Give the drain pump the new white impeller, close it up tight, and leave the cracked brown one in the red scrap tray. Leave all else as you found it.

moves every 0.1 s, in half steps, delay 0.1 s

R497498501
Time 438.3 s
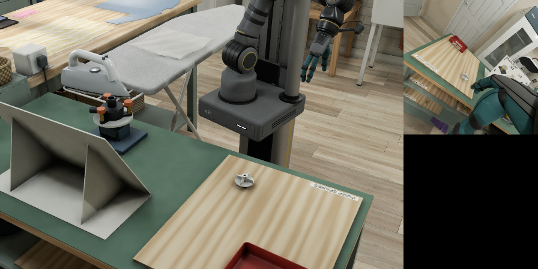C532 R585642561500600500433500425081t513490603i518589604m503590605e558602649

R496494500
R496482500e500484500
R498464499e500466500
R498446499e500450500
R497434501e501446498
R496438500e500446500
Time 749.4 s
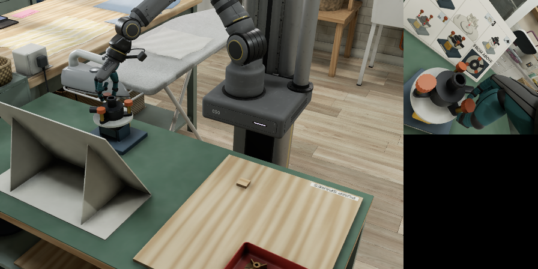C532 R429668575500600502442502418018t512518604i512561606m505536562e501598641

R497498501496370498500
R498502499497370496500
R500502500497370496500
R501502498500370496500
R501500498500372496500
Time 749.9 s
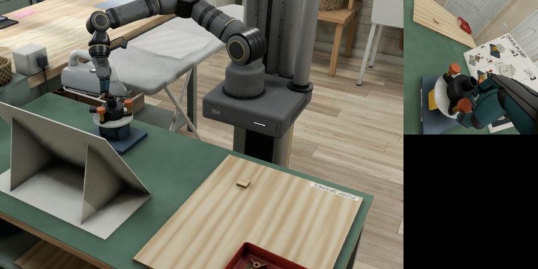C532 R428668576498600501524501403018t512518604i512561606m505536562e486617641

R504500497502390496500
R503500499502416496500
R503500499502450496500
R503500499501476498500
hold
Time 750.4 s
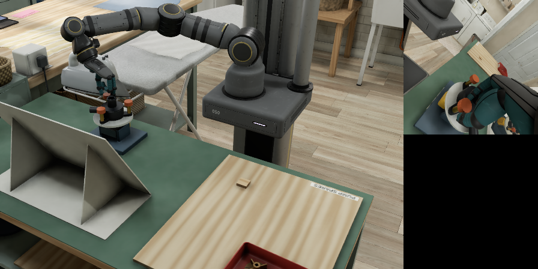C532 R428668576500600500584500446018t512518604i512561606m505536562e475625619

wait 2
R500500500
hold
R500502500
R500504500
hold
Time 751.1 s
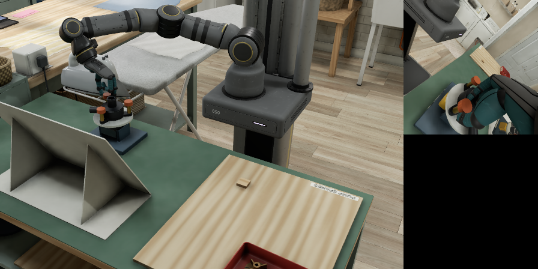C532 R428668576500600500585500447018t512518604i512561606m505536562e475625619

hold
hold
R500498500t500503500i500495499
Rt500505500i500492499
hold
Rt500504500i500499500
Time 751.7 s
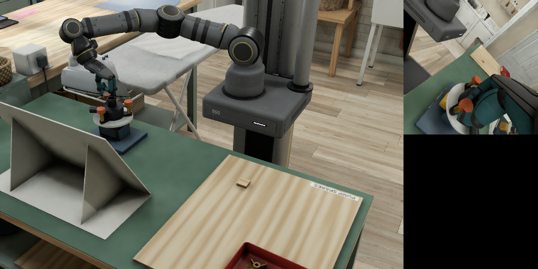C532 R428669576500600500585500447013t512521604i512557605m505536562e475625619

R500500500500502500500t501500500i500499500
R500500500500506500500t501505499i501493499
R500500500500524500500t501510498i502488497m500500498
R500500500500546500500t501513496i502485495m500500497e512496553
R498500499500580500500
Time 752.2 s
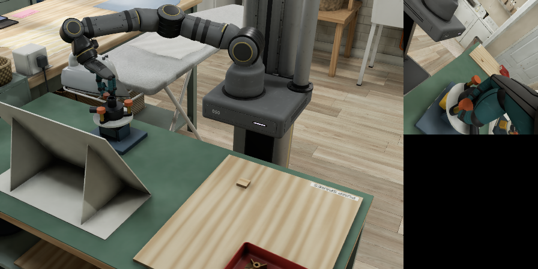C532 R428669576500600500581500441010t512523604i513555605m505536561e476624623

R498500499500606500500t502513496i502485495m500500497
R498498499500624500500i502486496
R500498500500630500500m500500497
R500498500498630499500
R500500500497630501500e587406540
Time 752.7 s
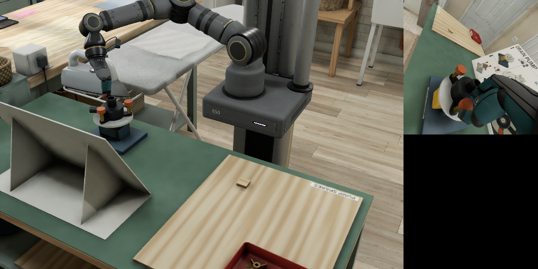C532 R428669576500600501515501401010t513523604i512555605m505536557e489613643

R499500502499632502500m500500498
R500500500499632502500
R500502500500632500500
R500504500500628500500t501513497m500501498
R499502502501618503500e569404329
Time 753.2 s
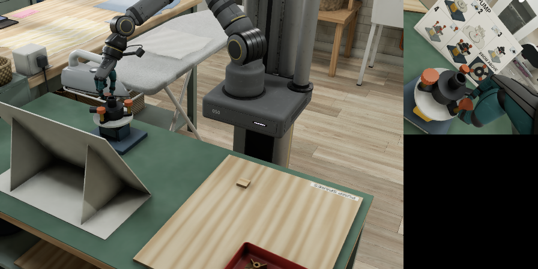C532 R428669576501600501428501431010t512523604i512555605m505536555e507587629

R499498502501606503500
R499496502501600503500
R499496502499606502500
R499496502501614503500
R499496502503622504500
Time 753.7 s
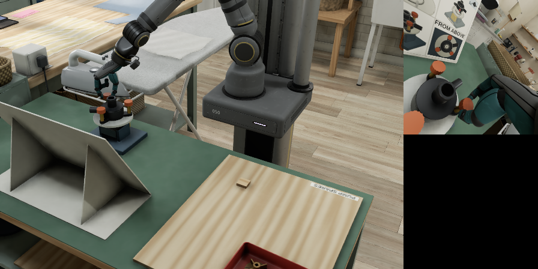C532 R429669576502600500400502495010t513524604i512555605m505537553e514579607

R499498502503626504500
R499498502504630502500
R500498500502630501500e429550454
R500498500502630501500
R500498500502630501500
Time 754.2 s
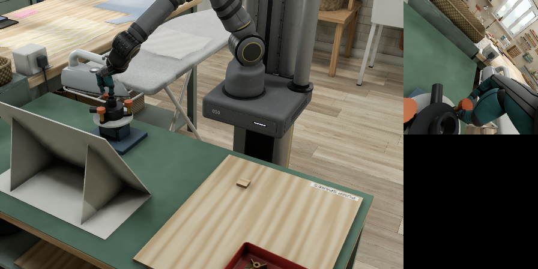C532 R428669576500600499443501582011t513523605i513554605m505537553e502587595

R500498500503630499500
R500498500503626499500
R501498498501608498500
R501498498500582500500
R501498498500550500500
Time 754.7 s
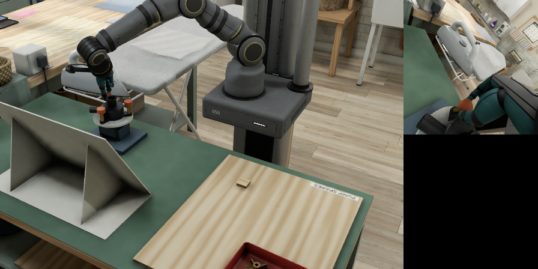C532 R428669576500600500529500596011t512523605i513554605m505537553e488603587

hold
hold
R500498500
hold
hold
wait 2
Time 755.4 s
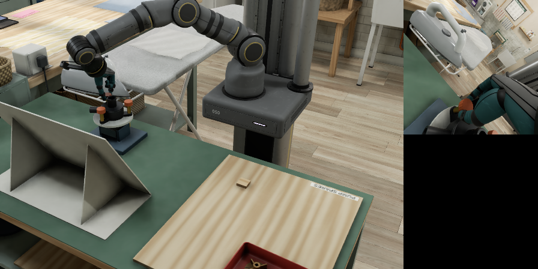C532 R428669576500600500543500590010t512523605i513555605m505537553e487605587

R501496498
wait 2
Rt501507498i501493498
R500496500500494500500t499500500i500499500
R500496500500478500500t500499500i500501500e509482509
R500498500500454500500t500498500i500501500
R500498500500422500500t500498500i500502500
R500500500500394500500t500497500i500502500
